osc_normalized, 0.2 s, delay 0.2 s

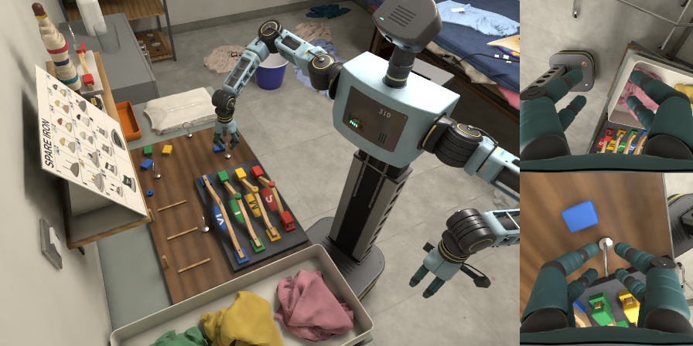R 306 -486 98, 0 0 -100, -75 66 0, 17, tips 18 -17 132, 19 17 131, -19 19 131, -19 -19 131. L 359 379 292, 0 0 -100, 100 0 0, 54, tips 18 35 131, 19 -35 131, -19 -34 131, -19 35 131. Base. Camera 922 362 1091, -46 -48 -75, -74 68 2

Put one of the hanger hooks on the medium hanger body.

[0.000, 0.000, 0.000, 0.000, 0.000, 0.000, 1.00, 0.000, 0.036, 0.000, 0.000, -0.021, 0.000, 0.000, -0.021, 0.000, 0.000, 0.017, 0.000, 0.000, 0.000, 0.000, 0.000, 0.000, 0.000, 0.02, 0.000, 0.000, 0.000, 0.000, 0.000, 0.000, 0.000, 0.000, 0.000, 0.000, 0.000, 0.000, 0.000, 0.000, 0.000]
